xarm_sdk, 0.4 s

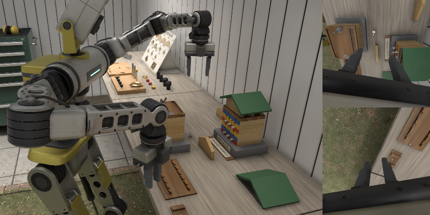R 390 -270 132, 0 0 -100, 41 91 0, 26. L 448 234 296, 0 0 -100, 97 25 0, 62. Base. Camera 559 -944 666, -20 89 -41, 97 22 1
right.set_servo_cartesian([390.2, -269.7, 132.2, -180.0, 0.2, 155.8])
right.set_gripper_position(204)
left.set_servo_cartesian([447.7, 233.7, 296.3, 179.9, 0.0, 104.3])
left.set_gripper_position(477)
base.move(0.0, 0.0, 0.0)

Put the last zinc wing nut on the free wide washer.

right.set_servo_cartesian([390.3, -269.6, 132.0, -180.0, 0.1, 155.9])
left.set_servo_cartesian([447.9, 233.4, 283.4, 179.9, 0.0, 104.3])
